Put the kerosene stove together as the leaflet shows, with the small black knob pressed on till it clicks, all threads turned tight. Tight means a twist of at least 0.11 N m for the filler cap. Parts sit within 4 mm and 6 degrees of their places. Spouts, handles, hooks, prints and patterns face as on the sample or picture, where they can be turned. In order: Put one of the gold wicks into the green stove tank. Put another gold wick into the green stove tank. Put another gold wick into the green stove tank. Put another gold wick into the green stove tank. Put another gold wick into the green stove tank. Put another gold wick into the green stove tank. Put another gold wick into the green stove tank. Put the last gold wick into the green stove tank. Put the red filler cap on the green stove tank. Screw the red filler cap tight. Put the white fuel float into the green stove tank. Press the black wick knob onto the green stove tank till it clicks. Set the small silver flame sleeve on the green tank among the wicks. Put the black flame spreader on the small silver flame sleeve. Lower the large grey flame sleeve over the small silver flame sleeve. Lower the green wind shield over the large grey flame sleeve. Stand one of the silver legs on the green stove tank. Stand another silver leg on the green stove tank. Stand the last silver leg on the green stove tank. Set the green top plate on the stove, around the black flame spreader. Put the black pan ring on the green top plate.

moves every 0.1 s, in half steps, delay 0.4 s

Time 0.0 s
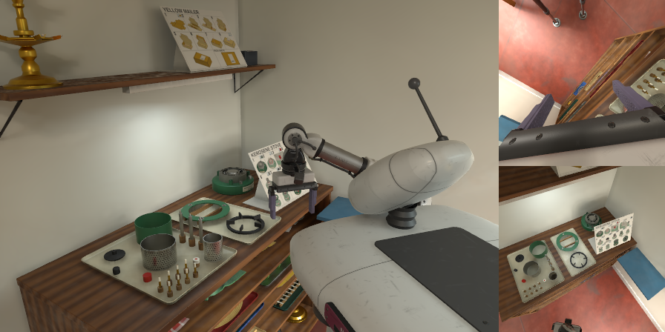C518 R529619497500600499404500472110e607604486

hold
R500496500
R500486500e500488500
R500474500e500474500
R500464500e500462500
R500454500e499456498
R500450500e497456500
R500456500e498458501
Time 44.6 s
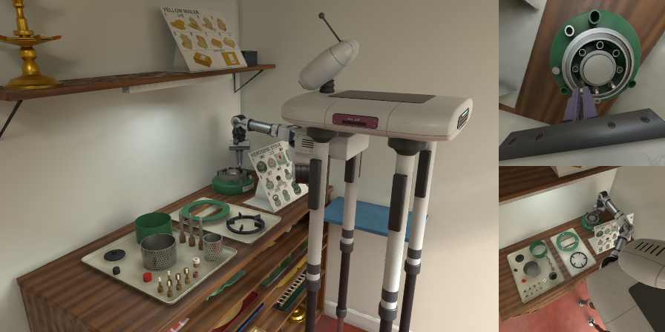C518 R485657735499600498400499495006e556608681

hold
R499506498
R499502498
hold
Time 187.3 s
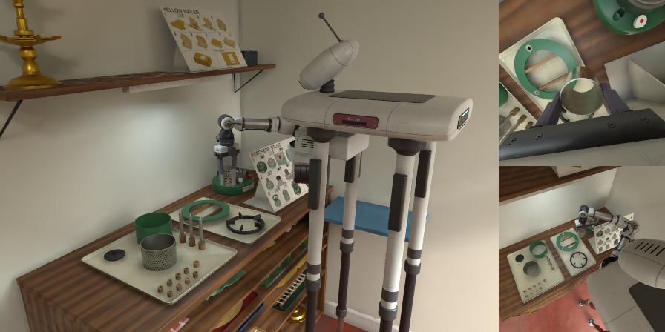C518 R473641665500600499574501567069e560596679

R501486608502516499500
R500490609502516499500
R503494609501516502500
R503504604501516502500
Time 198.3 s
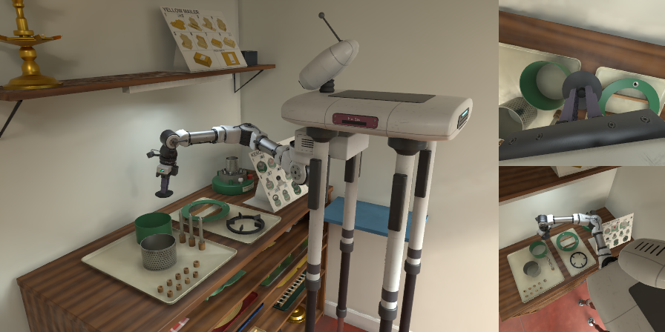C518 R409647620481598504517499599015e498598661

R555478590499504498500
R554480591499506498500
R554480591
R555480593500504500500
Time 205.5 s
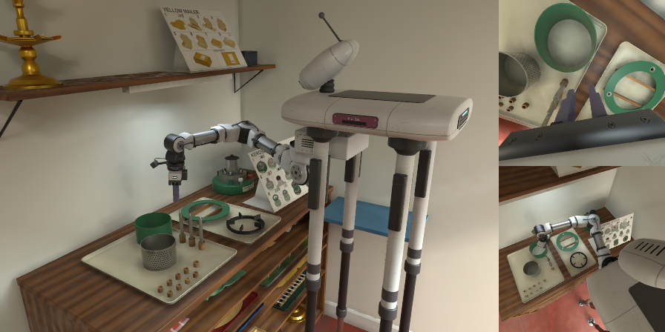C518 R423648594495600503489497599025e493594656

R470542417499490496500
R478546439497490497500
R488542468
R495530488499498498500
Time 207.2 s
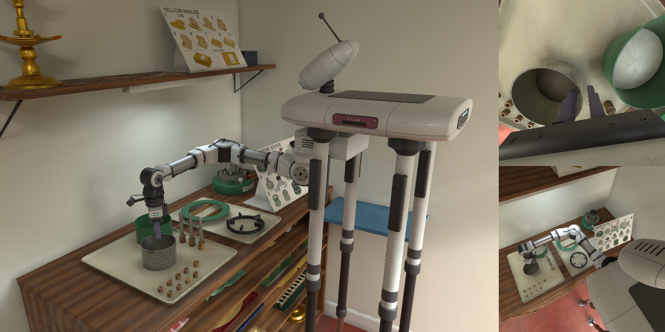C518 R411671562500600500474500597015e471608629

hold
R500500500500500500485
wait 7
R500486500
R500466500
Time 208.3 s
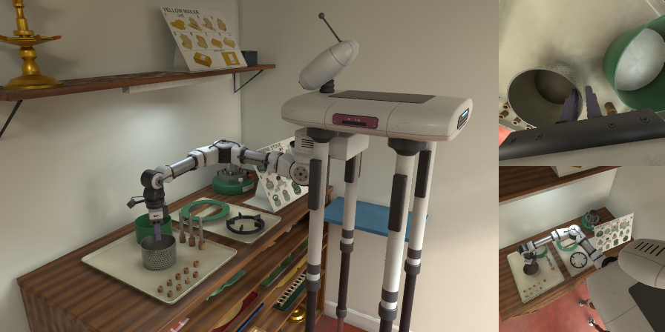C518 R411672562500600499474501597015e471608629

R500446500
R500436500500502500500
R502426509500506500500
R507418520500514500500
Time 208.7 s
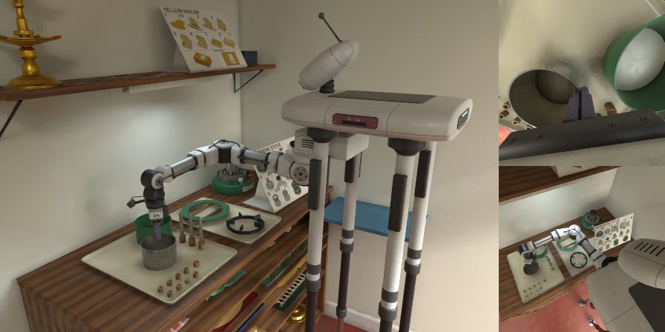C518 R411671562500600499474501597002e471608629

R512414538500520500500
R518416554499522498500
R522424568499522498500
R526432578500520500500e543472555
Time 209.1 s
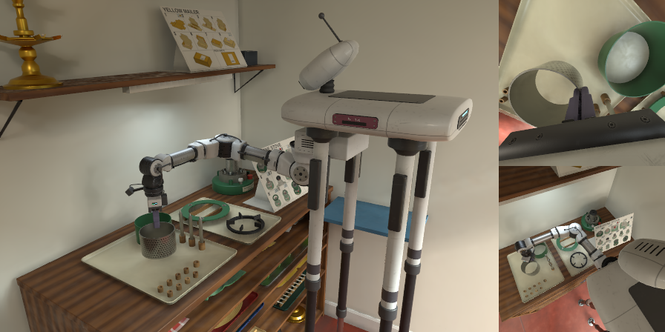C518 R412658563500600500476500597002e472601629

R529442584500518500500
R532452589499516498500
R534460593499514498500
R535468594500514500500
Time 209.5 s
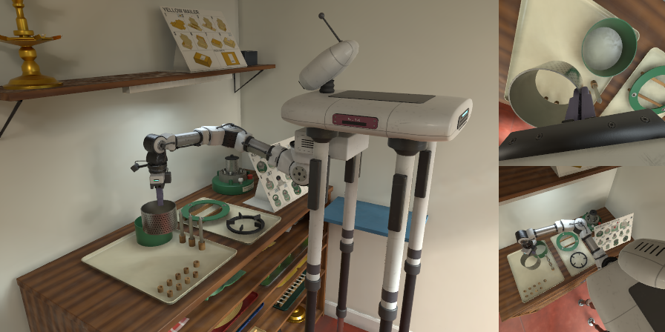C518 R415640574500600500492500600002e479592637

R536474596500512500500
R538480597500510500500
R539484599499510498500
R539488599499510498500
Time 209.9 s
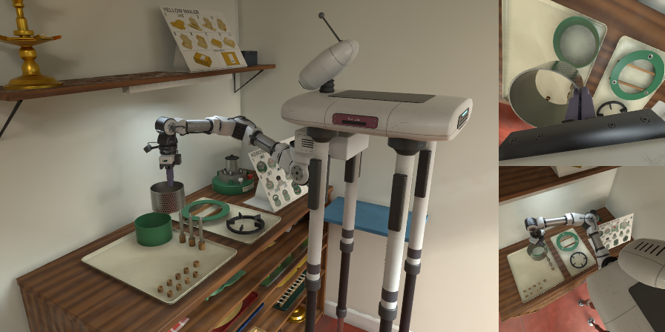C518 R422629593499600499504501600002e490587650

R539492599500508500500
R537494600500508500500e564512540
R539494599500508500500e563514535
R539496599500508500500
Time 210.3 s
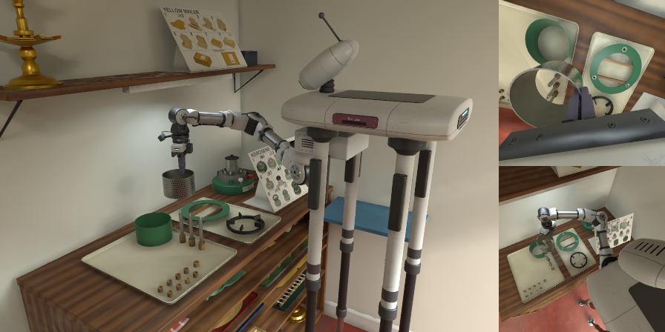C518 R431624614499600499512501599002e505586662

R539498599500508500500
R539498599500506500500
R540498600500506500500e561496515
R540496600500508500500e563482508
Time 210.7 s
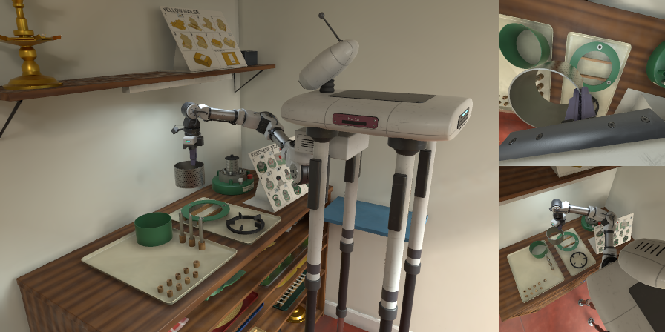C518 R440623636499600499518501598002e520588670

R540496598500508500500e556486506
R540496598500508500500
R540496600500508500500
R540494600500508500500
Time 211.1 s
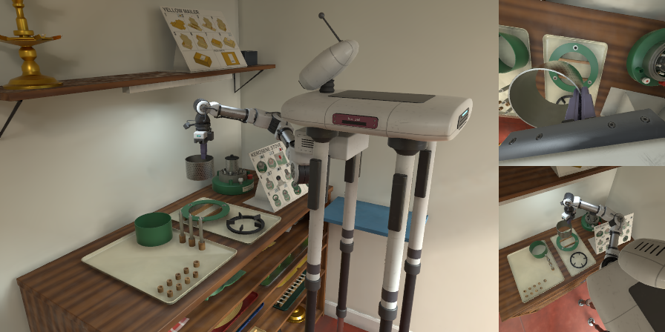C518 R449623657499600499523501597002e534589675

R539490599500508500500
R540488598502510499500
R540488598502510499500
R539488599500510500500
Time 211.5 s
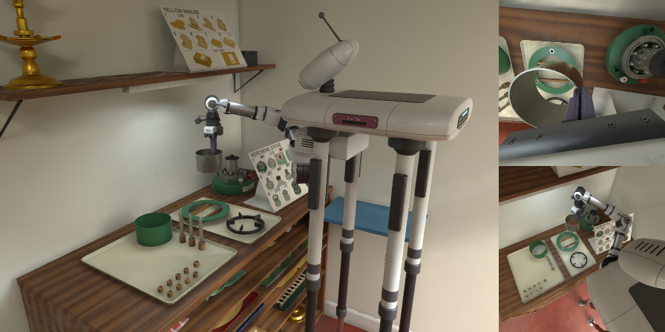C518 R458622679499600499529501596002e545588677

R539488599500510500500
R540486598500512500500
R540486598500512500500
R540488598500512500500
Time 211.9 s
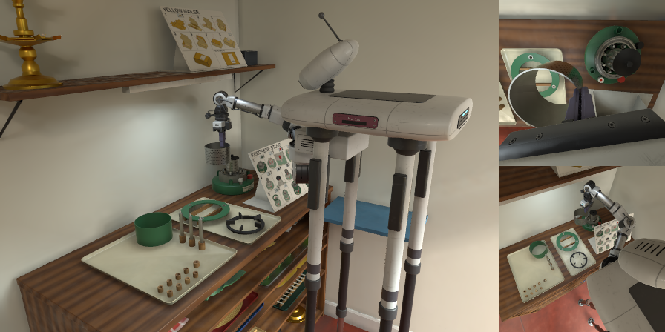C518 R467620700499600499536501593002e550588677

R536494593500512500500
R533504586503510500500
R524516564503508500500
R515526535
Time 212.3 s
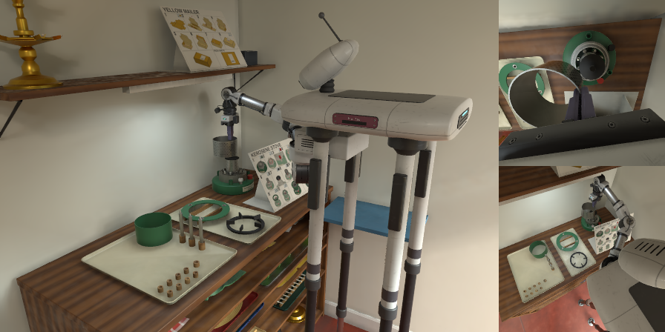C518 R476617722499600499543501590002e548587677

R503524513
R501512504
hold
hold
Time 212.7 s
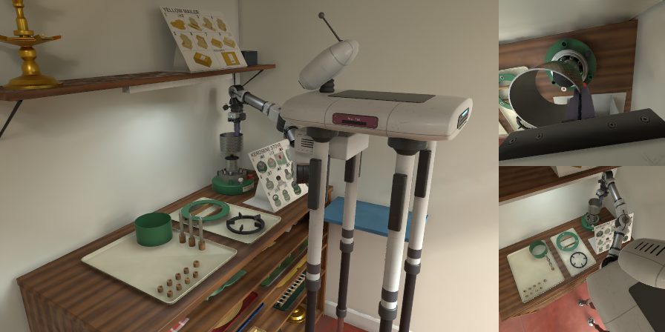C518 R484618739499600499550501586002e541588676

R495520497498500501500
R489542496497500503500
R492562497
R496572498
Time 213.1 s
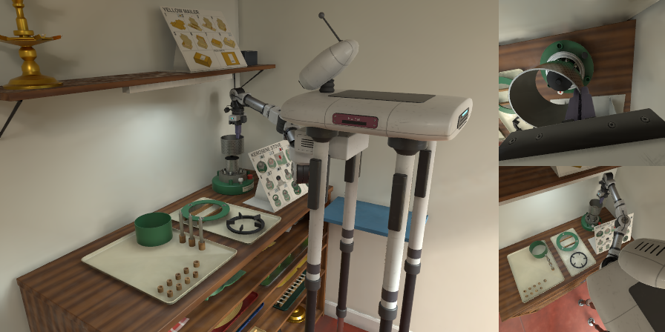C518 R485622741499600500551501586002e542589677

R500576500
R500572500
R502558499
R502540499
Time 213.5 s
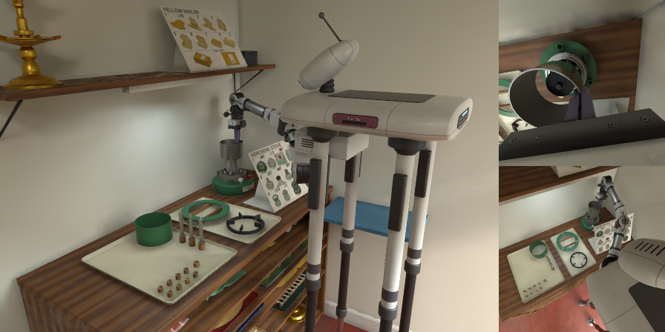C518 R483630741498600499551502586002e544594678

R499518498
hold
hold
hold
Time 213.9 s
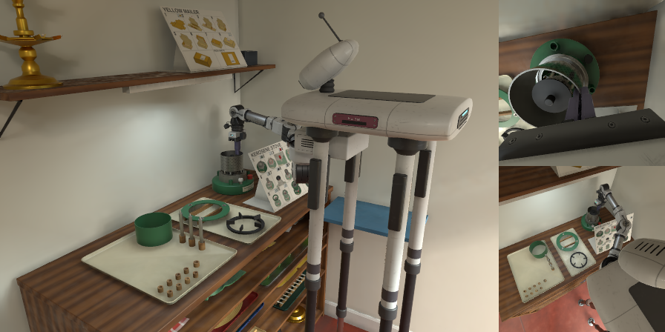C518 R483645741498600499551502586002e548601680

R501506502
R501514502
R501514502
R501514502
hold
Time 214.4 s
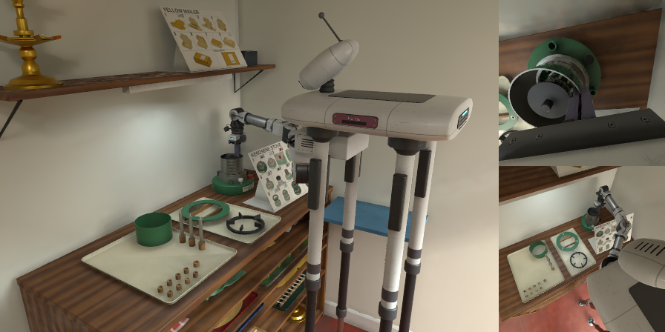C518 R483648741498600499551502586002e548603680

hold
R500504500
R500494500
R500486500
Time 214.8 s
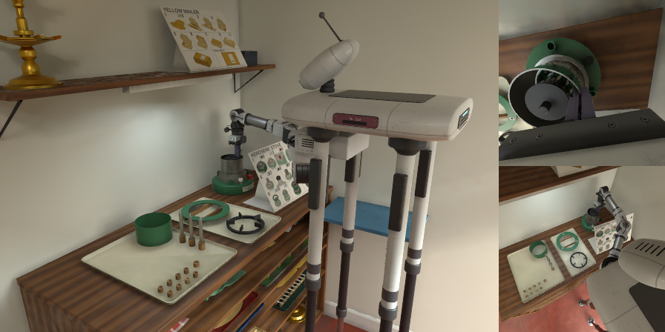C518 R483649741498600499551502586002e549603681

R502480499
R502484499
hold
hold
hold
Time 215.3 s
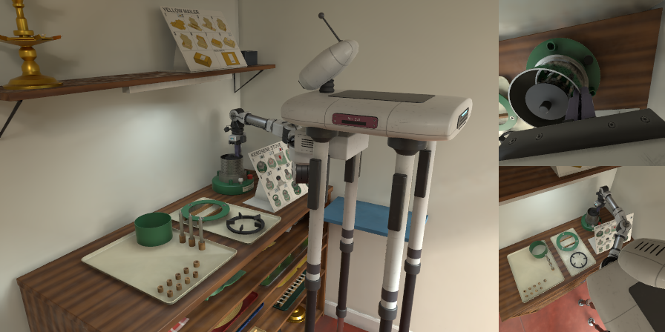C518 R483648741498600499551502586002e548603680

R500510500
R500520500
R500522500500500500500
R500516500
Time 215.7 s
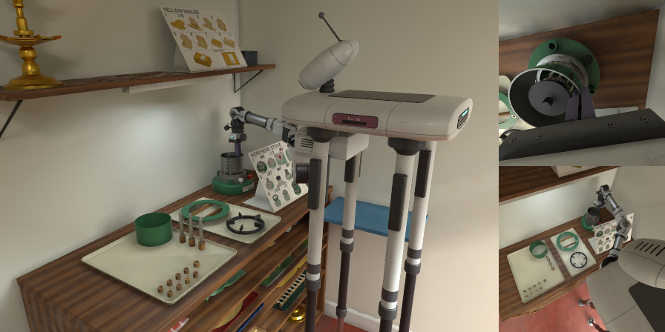C518 R483646741498600499551502586002e548602680

R500508500
hold
hold
R500502500500500500513
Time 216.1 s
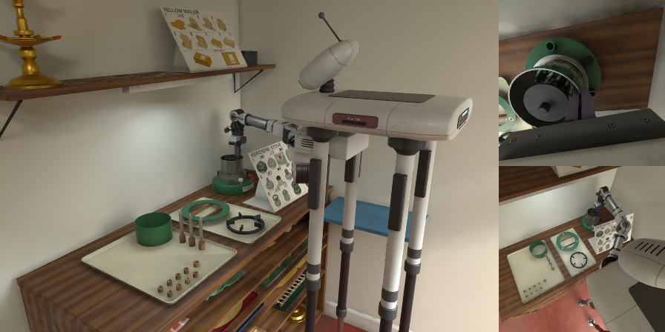C518 R483650741498600499551502586002e549603681

hold
hold
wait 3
R500488500
R500466500
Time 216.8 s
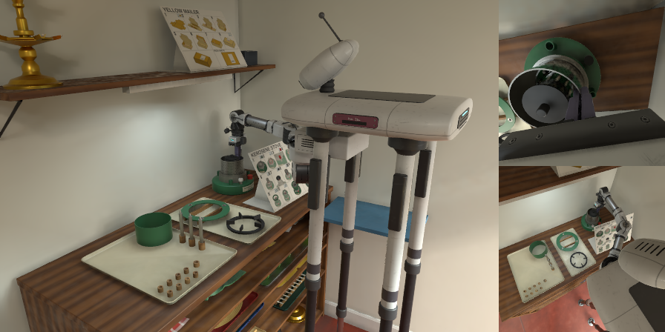C518 R483651741498600499551502586004e549604681

R496444493
R488434481500496500500
R474442459502494499500
R458458433502492499500
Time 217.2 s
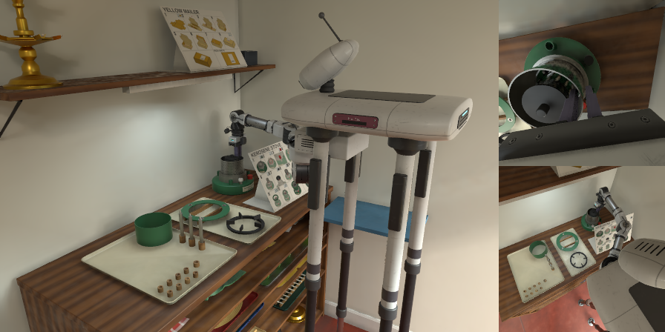C518 R483650741498600499551502586015e549604681

R447478416500490500500e502494499
R445494410498490501500
R444506408498492501500
R442510407500492500500
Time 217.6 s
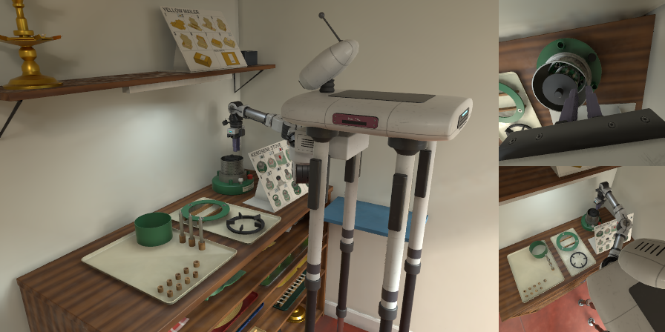C518 R480638737498600500549501587015e548597679

R442514404499492498500
R444516406499490498500
R444518408500490500500
R444516408498492501500
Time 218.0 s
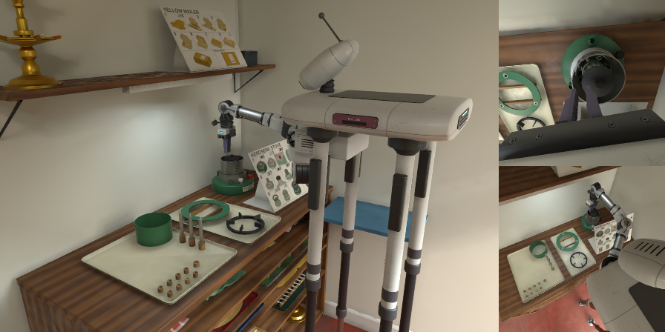C518 R468635718498600500543501590015e548596679

R442516407498492501500
R444516408500490500500
R445514407500490500500
R444514406500490500500
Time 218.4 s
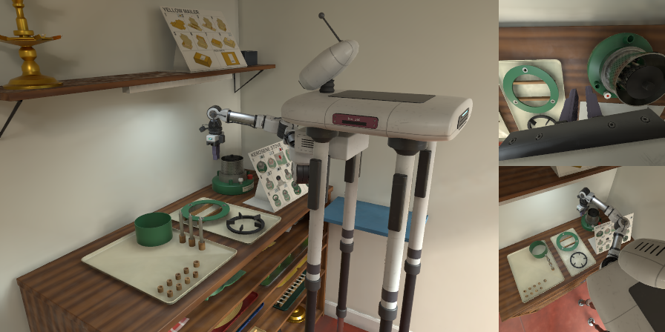C518 R456638698499600500536500593015e542597679

R442514407500490500500
R444514408498490501500
R444514408498490501500e435512477
R445514407500490500500
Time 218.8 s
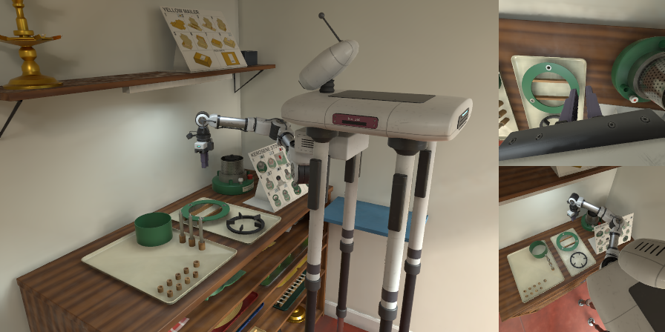C518 R443642678499600500530500595015e532597677

R444516406500490500500
R442516407500490500500
R444516408500490500500
R444516408500492500500
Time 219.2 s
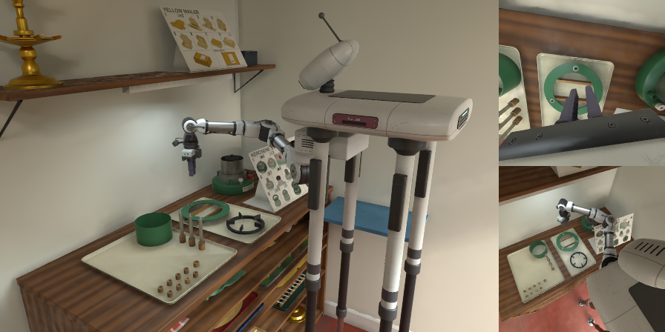C518 R431645658499600500522501597015e518598673

R444518408500492500500
R444522408498492501500
R448532413498490501500
R453542422501490502500
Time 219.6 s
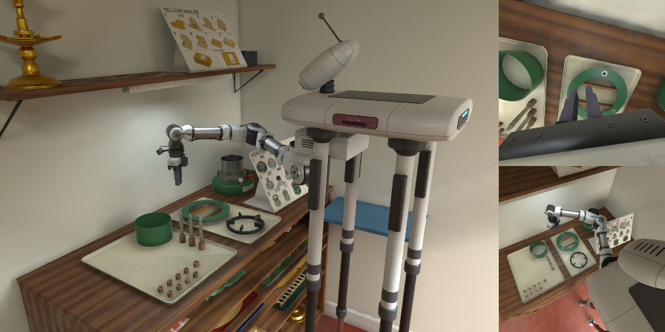C518 R418648637500600500515500599015e503599665

R464546441501492502500
R481544469
R494532490
R499516498500498500500
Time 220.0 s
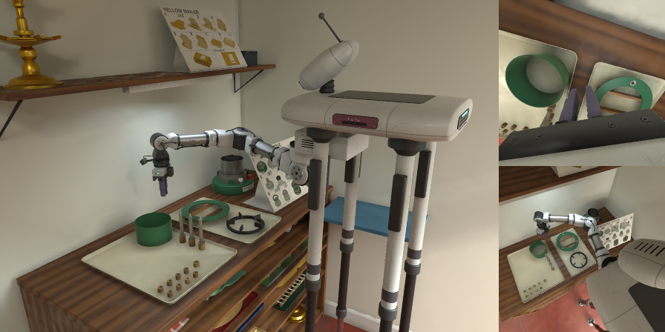C518 R406653618500600499508501600015e488602653

hold
hold
hold
R503512497
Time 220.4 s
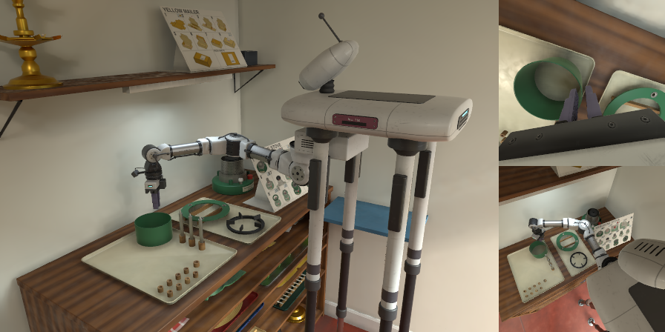C518 R400662610500600500505500600015e482606647

R505524496499500498500
R504528499
R503524500
R502514499
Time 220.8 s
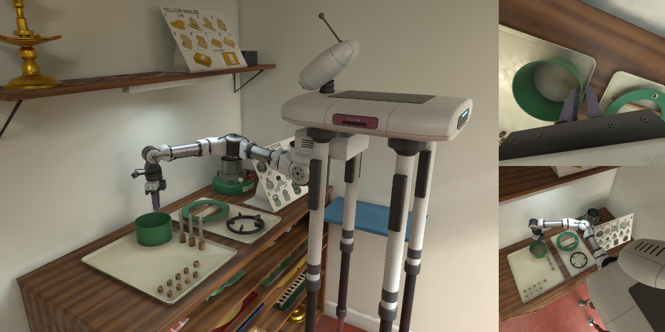C518 R400663610500600500504500600015e482607647

hold
hold
hold
R500500500500500500485
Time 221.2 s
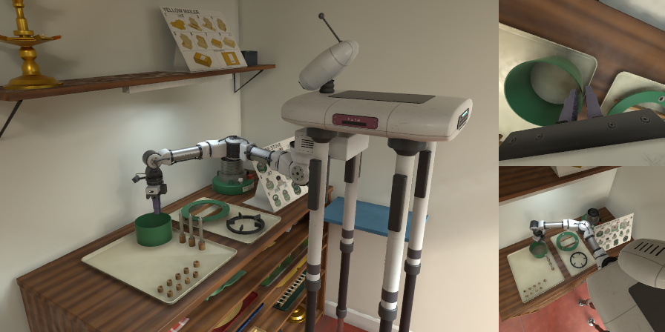C518 R401668609501600499504501600015e482609647

hold
hold
hold
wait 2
R500488500
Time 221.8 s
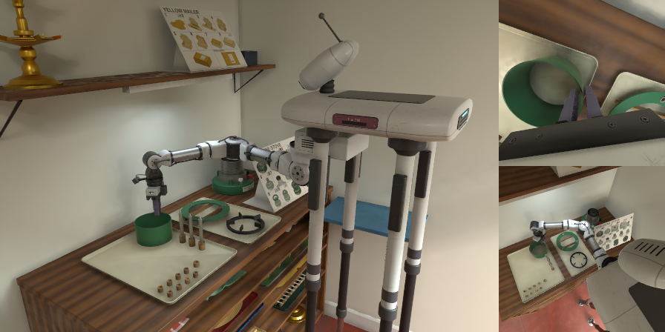C518 R401669609501600499504501600011e482609647

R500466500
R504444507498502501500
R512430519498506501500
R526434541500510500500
